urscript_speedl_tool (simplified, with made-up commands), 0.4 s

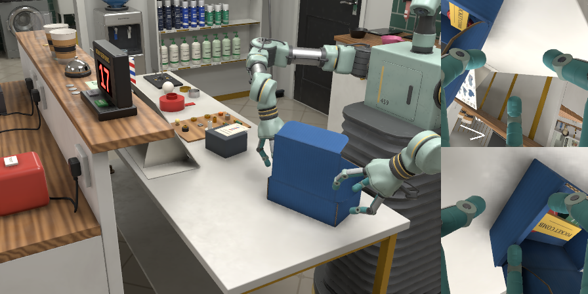R 184 665 1317, 23 96 -18, 74 -29 -61, 71, tips 0 -42 147, 41 23 147, -37 21 146. L 327 603 1015, -54 71 45, 16 61 -78, 66, tips 0 41 147, 35 -21 147, -35 -20 147. Base. Camera 1531, 0 42 91, 100 0 0

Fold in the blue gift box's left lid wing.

right: speedl(in_tool([-0.001, -0.001, -0.001, 0.00, 0.00, 0.00]), a=5)
right: rq_move(154)
right: set_thumb([0.000, 0.000, 0.000])
right: set_index([-0.011, -0.003, -0.001])
right: set_middle([-0.001, -0.002, 0.003])
left: speedl(in_tool([0.002, -0.002, 0.001, 0.02, 0.00, 0.02]), a=5)
left: rq_move(137)
left: set_thumb([0.000, 0.000, 0.000])
left: set_index([0.000, 0.000, 0.000])
left: set_middle([0.000, 0.000, 0.000])
set_base([0.000, 0.000, 0.000])
